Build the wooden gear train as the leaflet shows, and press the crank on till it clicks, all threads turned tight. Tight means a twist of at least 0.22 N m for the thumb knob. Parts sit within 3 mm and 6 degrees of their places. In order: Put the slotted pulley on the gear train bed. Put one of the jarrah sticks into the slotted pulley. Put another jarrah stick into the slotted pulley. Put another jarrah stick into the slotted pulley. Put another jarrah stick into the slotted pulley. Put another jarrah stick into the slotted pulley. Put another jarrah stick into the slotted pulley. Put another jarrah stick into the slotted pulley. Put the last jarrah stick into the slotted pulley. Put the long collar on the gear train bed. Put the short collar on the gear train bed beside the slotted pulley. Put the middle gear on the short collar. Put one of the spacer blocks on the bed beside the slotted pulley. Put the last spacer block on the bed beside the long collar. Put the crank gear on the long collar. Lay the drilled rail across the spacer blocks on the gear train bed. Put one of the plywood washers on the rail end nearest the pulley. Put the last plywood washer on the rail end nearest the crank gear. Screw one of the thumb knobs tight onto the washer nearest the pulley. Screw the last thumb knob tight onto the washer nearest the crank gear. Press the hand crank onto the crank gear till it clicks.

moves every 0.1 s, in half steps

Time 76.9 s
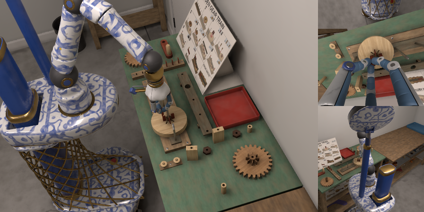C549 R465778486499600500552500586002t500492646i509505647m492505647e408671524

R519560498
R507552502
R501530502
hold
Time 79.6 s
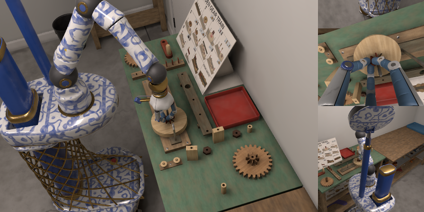C549 R467791486500600502553499585005t500489646i510505646m490505646e418676523

Ri506504501m495504500
Ri506504501m495504501
Ri507505502m495504502
Rm494504502
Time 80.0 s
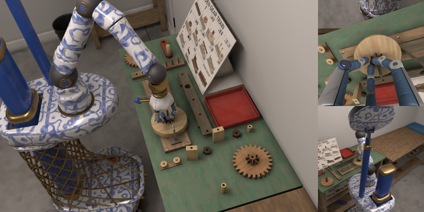C549 R467791486500600502553499585010t500485646i511506645m489506645e418676523

Ri507505503m494504503
Ri508505504m493505503
Ri508506504
Ri509506504
Ri509506504m492505504
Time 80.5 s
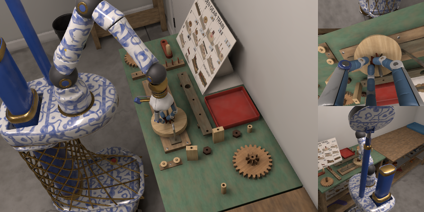C549 R467791485500600502553499585011t500485646i512507645m489506645e418676523

R501496504
R501468504i510506505m491506504
R502438506i509506504
R500414513i501501501m500500501
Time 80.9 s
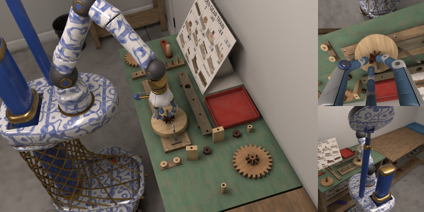C549 R467785486500600502553499585024t500485646i520512649m481511649e414674523

R499406528500502500500i494496498m505497498e439472508
R502424559500504500500i493495498m506496498
R503452588500506500500
R501486602500508503500i497498499
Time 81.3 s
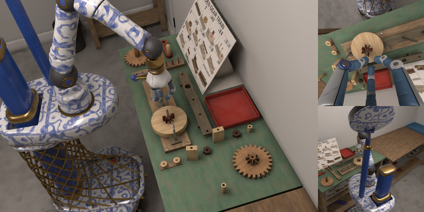C549 R468769497501600501555498583015t500485646i514508647m486508647e401668525

R502512606500508503500
R502526606501508502500
R502532606502508499500
R502534606502508499500e505510544
